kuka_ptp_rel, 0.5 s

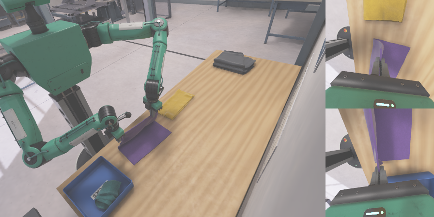R joints 38 16 -51 101 51 -112 155, 493 -39 919, -15 7 -99, 99 -7 -15, 3. L joints 91 41 -119 103 93 -64 -35, 521 206 919, -15 -4 -99, 99 -7 -14, 4. Torso joints 747. Base. Camera 1109 -301 1646, -52 53 -67, 77 63 -10

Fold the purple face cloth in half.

R: PTP_REL {A1 6.88, A2 -1.00, A3 -4.64, A4 -17.38, A5 11.88, A6 4.53, A7 -4.66}
R: GRIP(0.0)
L: PTP_REL {A1 -5.65, A2 -8.61, A3 2.49, A4 -20.37, A5 12.84, A6 -8.78, A7 -15.31}
L: GRIP(5.4)
